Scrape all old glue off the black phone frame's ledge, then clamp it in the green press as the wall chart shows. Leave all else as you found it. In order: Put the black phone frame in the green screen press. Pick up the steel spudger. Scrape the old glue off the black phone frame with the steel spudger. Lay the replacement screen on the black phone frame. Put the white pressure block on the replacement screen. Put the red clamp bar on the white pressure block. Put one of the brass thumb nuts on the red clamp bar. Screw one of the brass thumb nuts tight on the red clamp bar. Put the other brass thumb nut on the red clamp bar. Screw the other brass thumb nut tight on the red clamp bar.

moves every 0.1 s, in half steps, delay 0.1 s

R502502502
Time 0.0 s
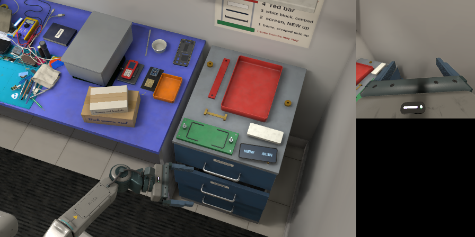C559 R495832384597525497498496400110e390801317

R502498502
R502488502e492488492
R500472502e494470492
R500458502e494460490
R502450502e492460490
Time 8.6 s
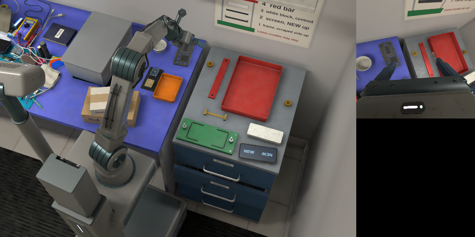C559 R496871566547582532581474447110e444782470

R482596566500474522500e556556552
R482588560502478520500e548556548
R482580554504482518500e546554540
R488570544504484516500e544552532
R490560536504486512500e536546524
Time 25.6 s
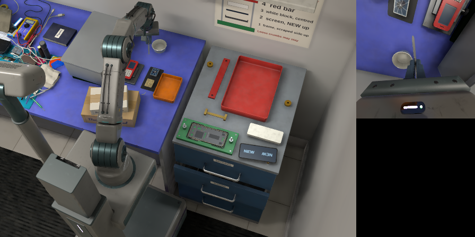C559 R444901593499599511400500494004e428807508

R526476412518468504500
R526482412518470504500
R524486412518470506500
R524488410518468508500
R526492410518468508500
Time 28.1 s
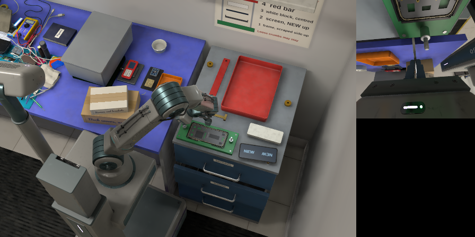C559 R471905496434572524466500406005e476792443

R512496498486502462500
R510496498486500462500
R510496496486500460500
R510496498486500462500
R508496498486500462500
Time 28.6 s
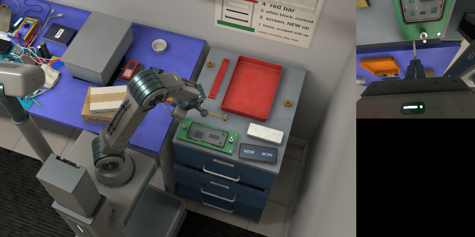C559 R473904495462591514466500406005e459781447

R508496498486500462500
R506496498486500464500
R504496500488500468500
R500492500490500474500
R498482502494500484500
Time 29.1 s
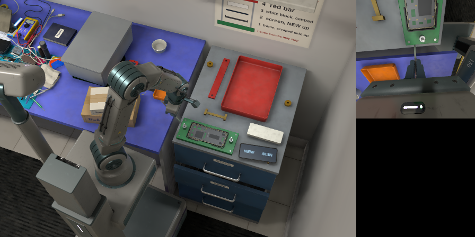C559 R475902495493600502466500406005e444776451

R500474500
R514474492500500498500
R532478482
R548488474
R560496470
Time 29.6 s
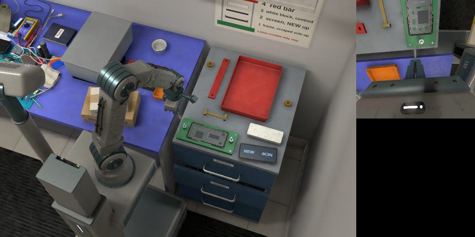C559 R478896493500600500466500406004e438773448

R566502468
R566502468
R564502466
R564500466
R566502468
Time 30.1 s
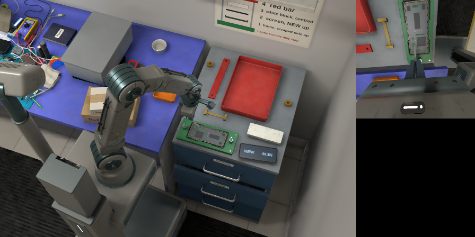C559 R494895485500600500466500406004e445775447

R566502468
R564502468
R564500468
R562502468
R558506470
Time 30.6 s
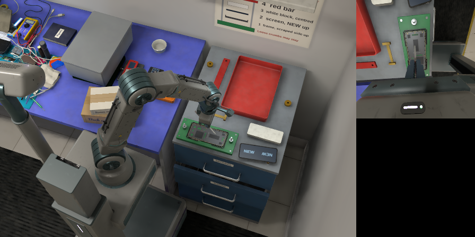C559 R512895476500600500466500406004e454778445

R538512480
R516518492
R504512498
R500506500
hold
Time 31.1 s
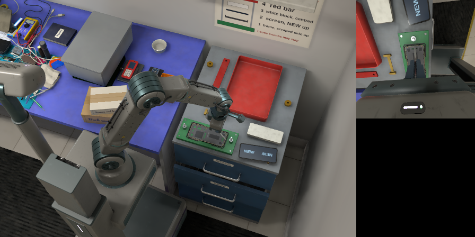C559 R520897472500600500466500406004e460781444

hold
R498504502
R498506502
R498508504
R498510504
R498510504
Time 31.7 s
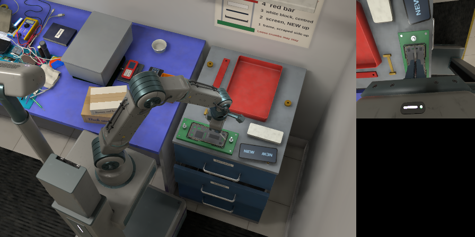C559 R520898472500600500466500406004e461781445

R498510502
R500508500
R502506498
hold
R502506498
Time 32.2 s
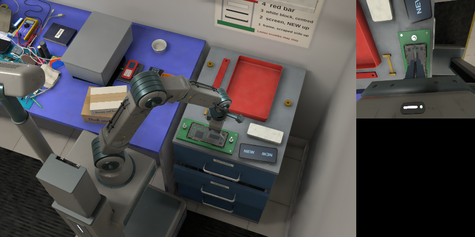C559 R520899473500600500466500406004e462782445

hold
R502506498
hold
hold
R502506494
R500506490500504500500
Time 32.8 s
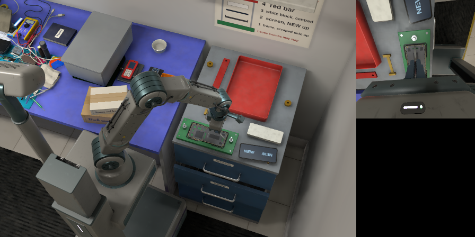C559 R520899473500600500466500406004e462782445

R500506488500516500500
R500506488498530500500
R500506488498538500500
R500506486498540500500
R502506484498540502500
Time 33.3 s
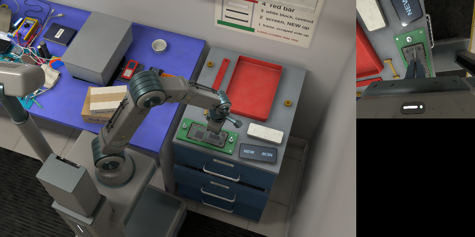C559 R520899471500600501447501415005e461781445

R502506486496540502500
R504508490496540500500
R504508490498540500500
R504508492498538500500
R504508496498538502500
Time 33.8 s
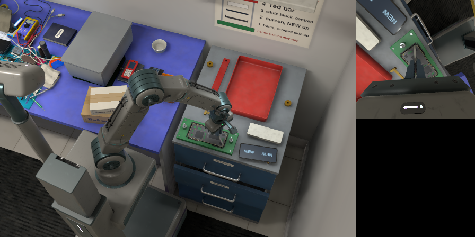C559 R520899469500600501420501439004e460781447

R504508498498540502500
R504508498498540502500
R504508498498540502500
R504508500498540502500
R502508500498540502500
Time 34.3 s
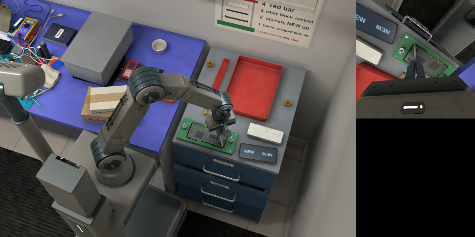C559 R522899470501600501404501471004e460782449

R502508500498540502500
R504508500500540502500
R502508500500540504500
R498508500500540504500
R494508504500538504500
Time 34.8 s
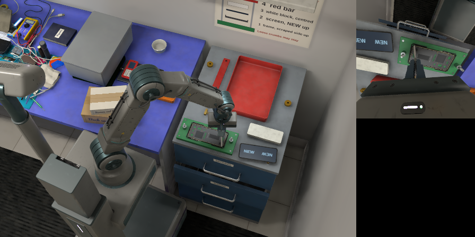C559 R523899470501600500400501503004e460783452

R492506502500538502500
R488506502500538502500
R484506502500526504500
R480506504500512504500
R478506504
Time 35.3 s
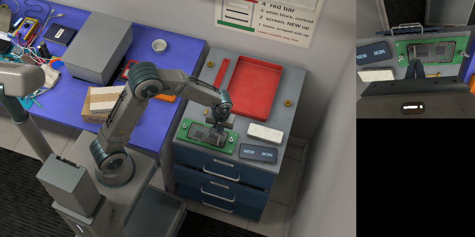C559 R522900472501600500406501533005e459782454

R476506504
R476506506
R476506506
R476506506
R478506504
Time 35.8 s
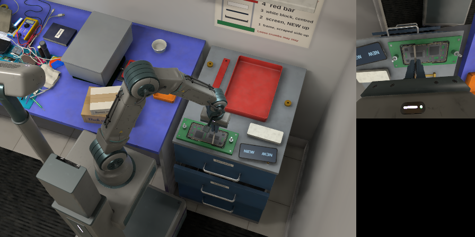C559 R516900474501600500406501534005e456781455

R478506504
R476506506
R474506506
R476506506
R478506504
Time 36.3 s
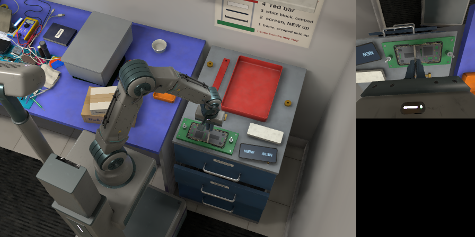C559 R511900476501600500406501534005e453780455

R478506504
R476506506
R474506506
R476506506
R478506504
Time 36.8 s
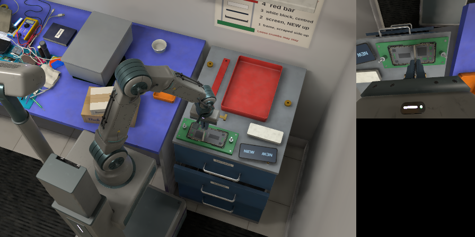C559 R506900477501600500406501534005e450778454

R484506502
hold
hold
hold
R488506502
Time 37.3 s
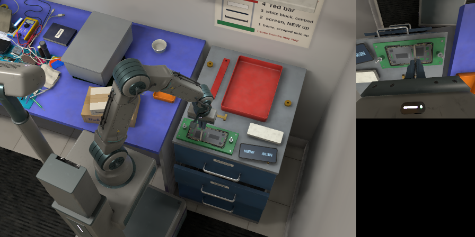C559 R504900478501600500406501534004e448778454

R480506506
R476506506
R476506506500502502500
R478506506500506502500
R480506506500512502500
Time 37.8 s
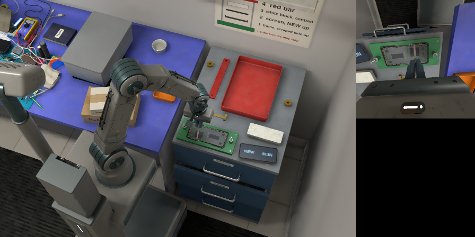C559 R500900480501600500406501535005e446777454

R484506502500524504500
R486504500500534504500
R486504498500540502500
R488506498498540502500
R488506498498540502500
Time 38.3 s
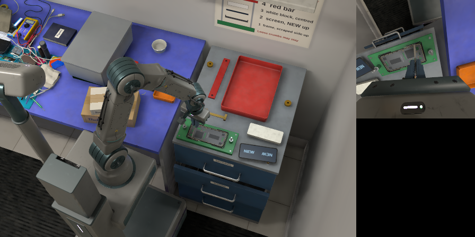C559 R497900480501600501417500555004e444776455

R488506496500540502500
R490506494500540502500
R496506494500540504500
R498506494500542504500
R498506494500542502500
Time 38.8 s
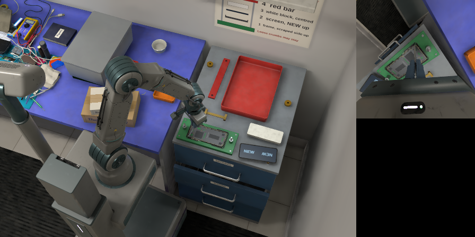C559 R496900480501600500442501581004e442776456

R500506494500540502500
R500506496502540502500
R500506496502540502500
R498506496502540502500
R500506496502540502500
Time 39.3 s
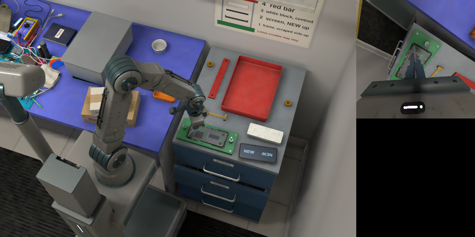C559 R497900478501600499478501598004e442776457

R500506498502540502500
R500506498502540500500
R502506500502542500500
R502506504502542500500
R502506510502538500500
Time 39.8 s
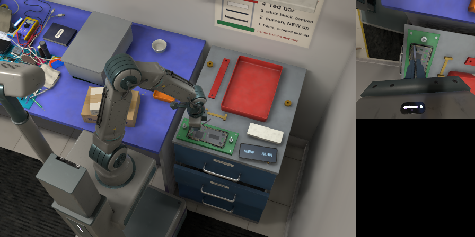C559 R497900476500600499511501599005e442777458

R502506514502530500500
R502506518504522500500
R504506520
R504506522502504502500
R502506516502502502500
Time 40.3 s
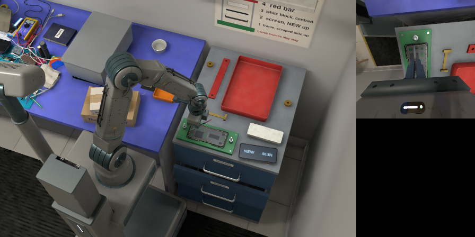C559 R499900479500600499534501594005e442778461

hold
hold
R498506506502516500500
R500506508502532500500
R500506510502538500500
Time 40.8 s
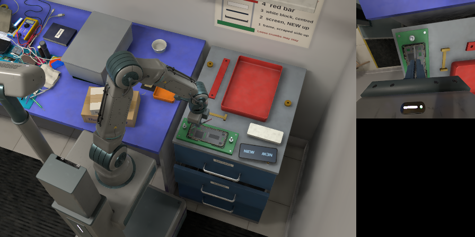C559 R499900481500600499538501592005e442778463

R498506512502538500500
R498506512502540500500
R496506512502540500500
R496506512502538500500
R494506508502538500500
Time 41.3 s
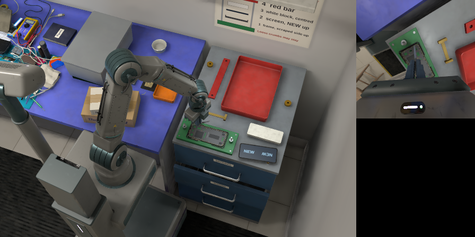C559 R499900483500600499571501571004e441779466

R494506504504540500500
R494508502504540502500
R494506502502538500500
R494506502500538500500
R494506500502540500500
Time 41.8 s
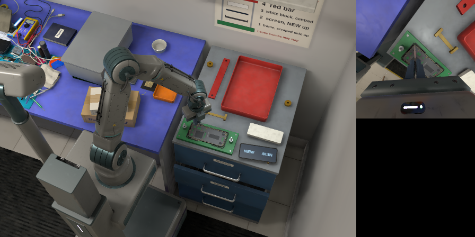C559 R498900483500600499591500542004e439779468

R496506500502540500500
R496506500502538498500
R496506500502538498500
R496506500500540498500
R498506500500540498500
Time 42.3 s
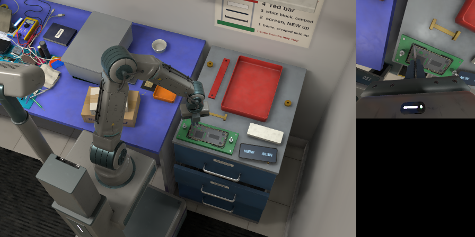C559 R496900482499600500600501508004e437779469

R500506498500540498500
R504506498500540498500
R506506498500540498500
R510506498500536496500
R516506496500524496500
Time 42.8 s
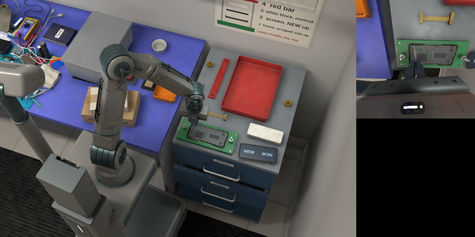C559 R496900481499600500596501473005e436780471

R522506494500512498500
R524504494
R524504494
R522504496
R522504494
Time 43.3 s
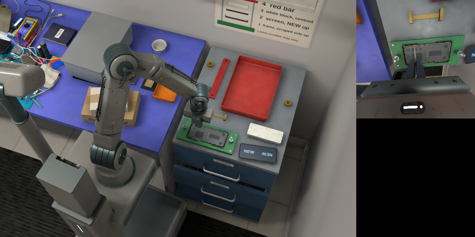C559 R500900480499600500594501465005e438781473

R522504494
R522504494
R522504494
R522504494
R522504494
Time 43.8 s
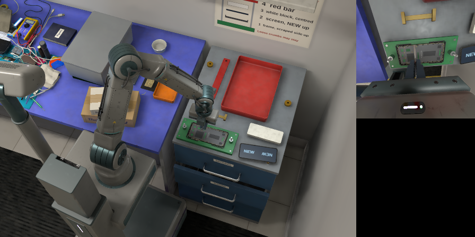C559 R506900477499600500594501465004e442783474

R522504494
R522504494
R522504494
R520504496
R520504496
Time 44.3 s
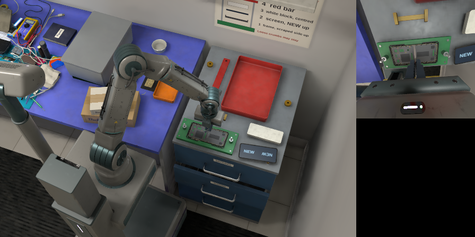C559 R511900476499600500594501465004e445785475

R522504494
R522504494
hold
R506504500
hold
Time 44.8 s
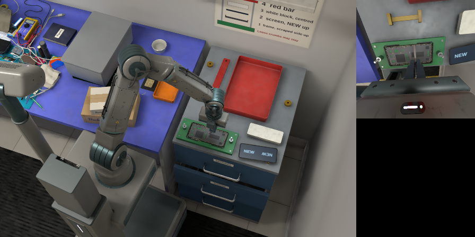C559 R515901474499600500594501465004e449786476

hold
R510506500
R516506496
R522508494
R522506494
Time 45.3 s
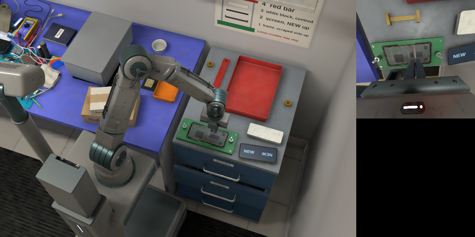C559 R517901473499600500594501466005e450787476

R522506496500504498500
R520506496500510498500
R516506498500522498500
R512506500500532496500
R510506502500536496500
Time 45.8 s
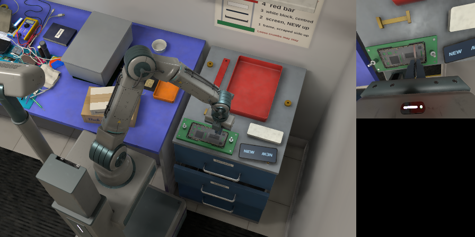C559 R521901472499600500590501456005e453789477

R510506502500538498500
R512506504500540498500
R512506504500538498500
R510508506500538498500
R506508506500538498500
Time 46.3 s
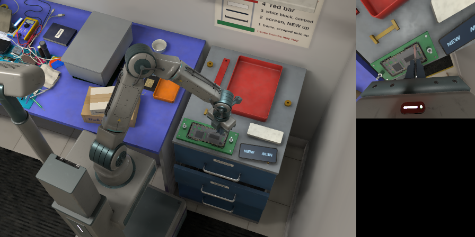C559 R523901472499600500569501428004e453791481

R502508506500538496500
R500508506500540496500
R502508506500540498500
R500508506498538500500
R500508506498538498500
